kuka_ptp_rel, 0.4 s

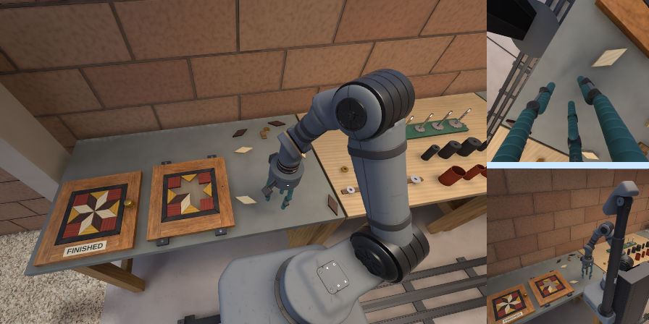R joints 75 -98 29 127 -4 27 24, 372 -34 58, 0 2 -100, 19 98 2, 56. Torso joints 781. Base. Head -10 52. Camera 14 156 768, 61 -11 -79, -17 -99 0

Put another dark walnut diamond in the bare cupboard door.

PTP_REL {A1 11.78, A2 8.30, A3 -0.66, A4 1.57, A5 0.17, A6 -0.98, A7 -23.30}
